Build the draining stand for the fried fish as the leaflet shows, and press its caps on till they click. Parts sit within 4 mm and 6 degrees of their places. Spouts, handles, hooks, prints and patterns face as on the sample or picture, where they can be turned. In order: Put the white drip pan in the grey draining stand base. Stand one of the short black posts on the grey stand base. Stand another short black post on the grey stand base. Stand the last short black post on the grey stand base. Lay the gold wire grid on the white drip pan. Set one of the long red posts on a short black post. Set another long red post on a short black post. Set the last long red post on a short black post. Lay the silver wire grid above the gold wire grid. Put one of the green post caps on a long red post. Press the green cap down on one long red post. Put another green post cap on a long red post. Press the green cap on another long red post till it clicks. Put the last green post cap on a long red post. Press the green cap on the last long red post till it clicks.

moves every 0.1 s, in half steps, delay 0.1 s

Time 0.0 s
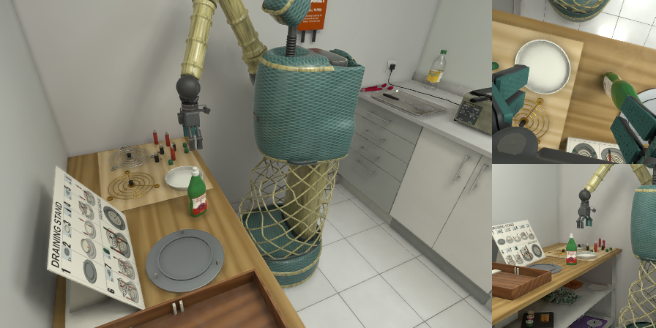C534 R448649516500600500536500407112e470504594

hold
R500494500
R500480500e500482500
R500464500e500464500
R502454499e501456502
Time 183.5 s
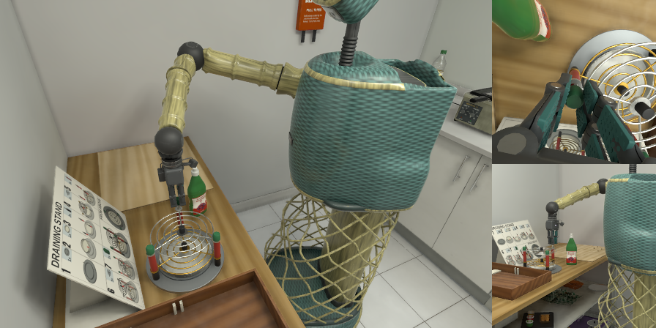C534 R443669448500600500531500405019e444576562

R502524499
R500516500e498514497
hold
R498510501
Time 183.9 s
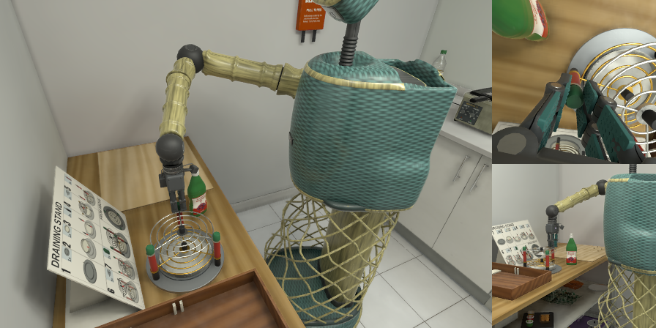C534 R443673448500600500532500405019e443578561

hold
hold
R501510502500500500512
hold
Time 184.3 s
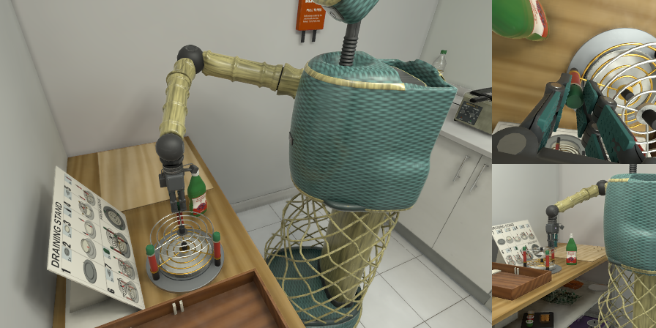C534 R443674448500600500532500405020e443579561

hold
R500502500
R499498498
R499488498
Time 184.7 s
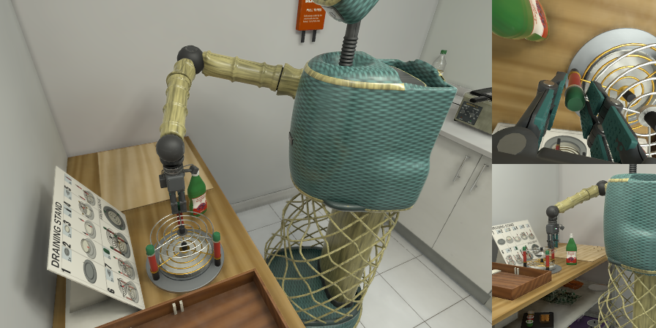C534 R443674448500600500532500405031e443579562

R502474499
R502462499e504482505
R500462500e504484505
R500474500e504486505
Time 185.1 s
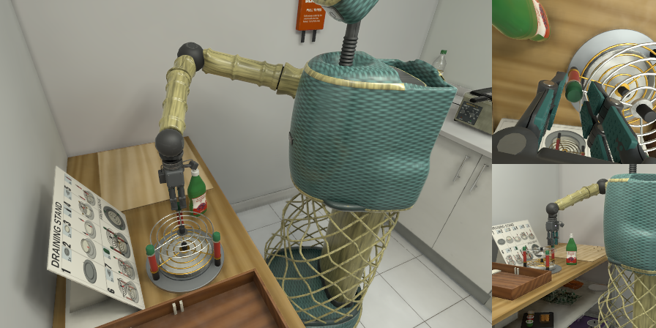C534 R443668448500600500532500405032e444576562

R499486498e502494499
hold
hold
R502502499500500500469
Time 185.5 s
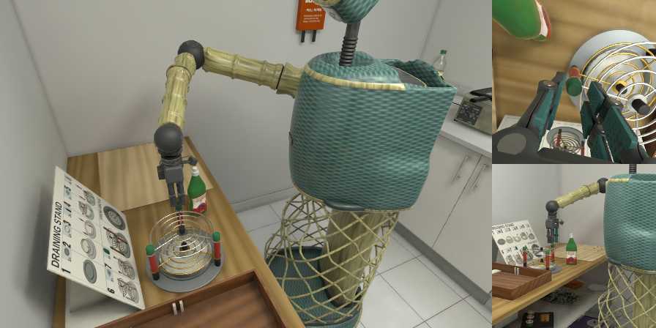C534 R443666448500600500532500405031e444574563

hold
hold
hold
hold
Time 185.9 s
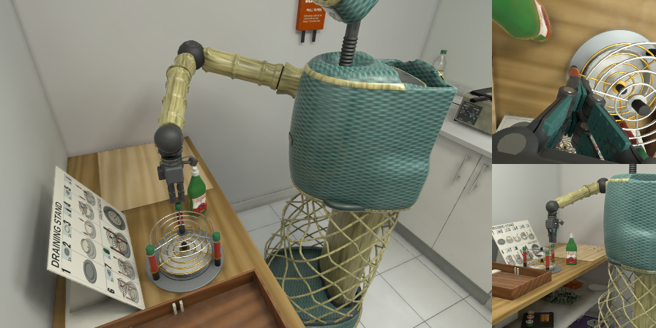C534 R443666448500600500532500405000e444575562

R500508500
R500518500
R500528500
R500532500e496520498
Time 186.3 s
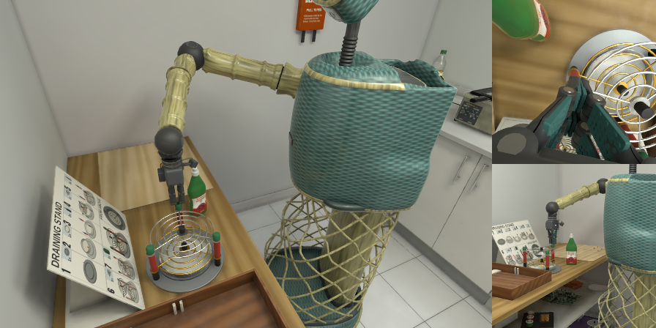C534 R443669448500600500532500405000e444575562

R501534502
R501540502
R501542502
hold
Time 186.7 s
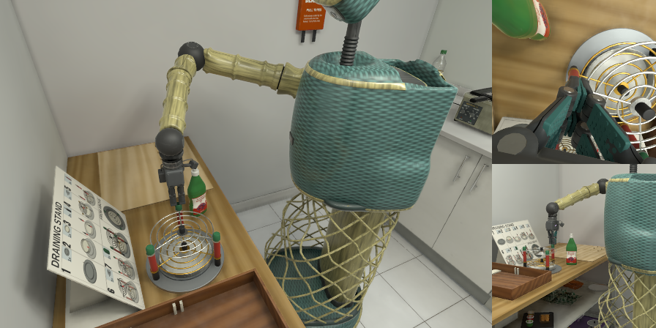C534 R443669447500600499531500405000e444576562

R502542499
hold
hold
R501544502
R501546502
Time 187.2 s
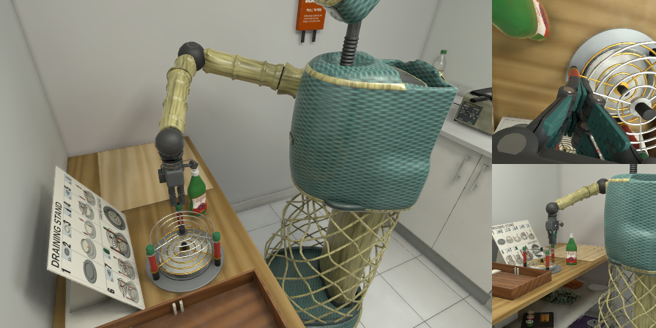C534 R443669447499600500531500405000e444576561

hold
hold
R501538502
R501528502
R501506502e500504503
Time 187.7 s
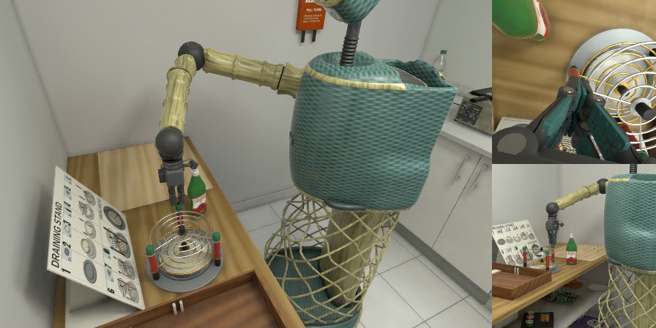C534 R443669447500600500531500405000e444576561

R501478502502500499540e502492506
R504442502500500500540e507472512
R512414503500500500540e511456514
R529412508500500500540e515448519
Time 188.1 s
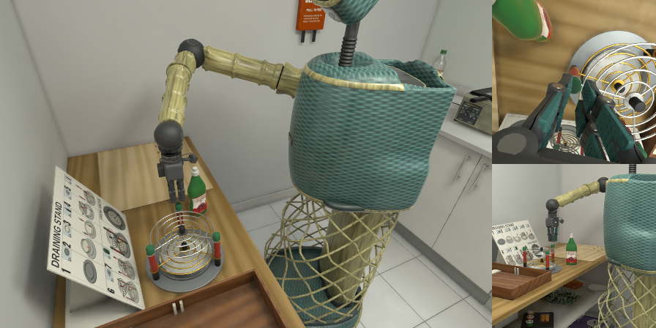C534 R444661448500600500532500405029e445573563

R541424511500500500538e516452521
R548438514e515460519
R551450517e513466518
R542462513e510474513
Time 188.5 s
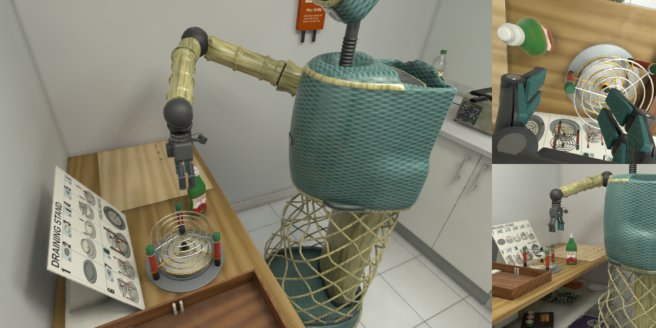C534 R453645451499600500532500405080e448563567

R532472509
R521482504
R512490503
R507496502
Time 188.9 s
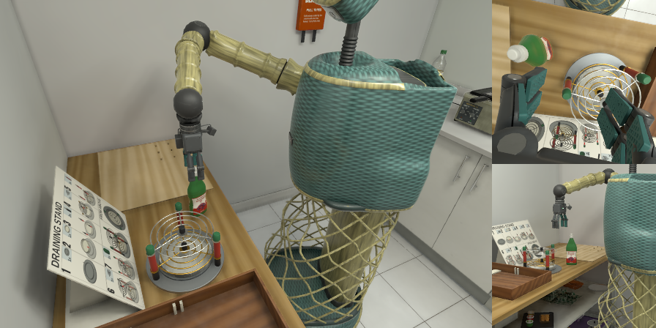C534 R459639453500600500532500405080e450558569

hold
hold
hold
hold
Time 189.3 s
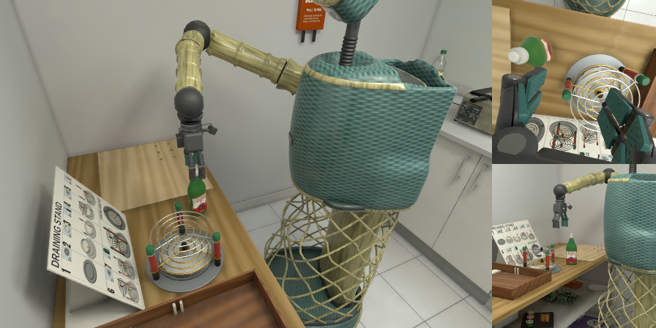C534 R460639453500600500532500405080e450557570

hold
hold
hold
hold
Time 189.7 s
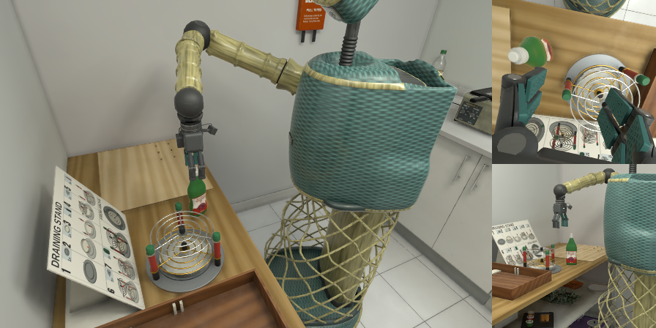C534 R460639453500600500532500405080e450557570

done
